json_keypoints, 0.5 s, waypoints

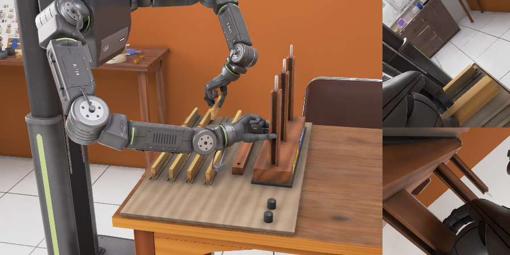R 633 -146 915, 100 5 3, -5 100 2, 22, tips 12 20 104, 19 56 105, 6 54 104, -9 36 47, -18 35 43. L 387 196 858, 0 0 -100, 100 3 0, 6, tips 13 -27 104, 19 -46 105, 5 -46 105, -8 -35 47, -18 -35 43. Base. Camera 828 -1475 1479, -28 88 -38, 96 29 -3
{"right": {"points": [513.0, -151.0, 912.0, 633.8, -166.6, 914.8, 631.9, -124.5, 915.6], "thumb": [12.4, 19.9, 104.0], "index": [19.4, 55.7, 105.1], "middle": [5.6, 53.6, 104.4], "ring": [-8.8, 35.7, 47.1], "little": [-18.3, 35.3, 42.8]}, "left": {"points": [387.1, 195.7, 978.0, 400.3, 196.4, 858.0, 374.1, 195.6, 858.0], "thumb": [12.7, -27.4, 104.1], "index": [19.3, -46.2, 105.4], "middle": [4.8, -46.1, 104.8], "ring": [-8.1, -35.3, 46.7], "little": [-18.3, -35.0, 42.5]}, "base": [0.0, 0.0, 0.000]}

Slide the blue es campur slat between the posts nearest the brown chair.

{"right": {"points": [513.3, -151.0, 912.3, 634.2, -169.5, 914.7, 632.0, -121.4, 915.4], "thumb": [12.2, 16.2, 104.3], "index": [19.4, 59.3, 105.2], "middle": [5.3, 56.7, 104.4], "ring": [-9.0, 36.0, 47.1], "little": [-18.0, 35.3, 42.7]}, "left": {"points": [395.4, 201.2, 996.2, 404.3, 192.6, 876.4, 385.3, 186.3, 877.1], "thumb": [14.1, -42.9, 99.4], "index": [18.6, -37.7, 102.2], "middle": [4.4, -38.6, 101.0], "ring": [-8.2, -35.5, 46.5], "little": [-18.0, -35.0, 42.5]}, "base": [0.0, -0.1, -0.001]}
